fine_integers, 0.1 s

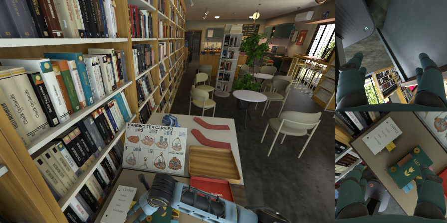R 476 -84 994, 40 15 -90, 34 -94 0, 112, tips 19 -66 131, 19 66 131, -19 66 131, -19 -66 131. L 184 87 649, 24 -71 -66, 88 -12 46, 112, tips 19 66 131, 19 -66 131, -19 -66 131, -19 66 131. Base. Head -22 27. Camera 137 -32 1577, 83 -33 -46, -37 -93 0
47603,-8443,99420,-29440,-5187,-6656,11170,1858,-6595,13111,1857,6584,13116,-1857,6590,13113,-1857,-6593,13112,18412,8696,64910,18716,13505,-3048,11170,1857,6609,13104,1857,-6615,13101,-1857,-6615,13101,-1857,6612,13102,0,0,0,-3834,4716

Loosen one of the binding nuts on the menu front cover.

47591,-8492,99425,-29425,-5182,-6679,11170,1858,-6583,13116,1857,6567,13122,-1857,6567,13122,-1857,-6567,13122,18413,8658,64911,18728,13502,-3023,11170,1857,6612,13103,1857,-6616,13100,-1857,-6616,13100,-1857,6616,13100,4517,3286,-610,-3836,4716
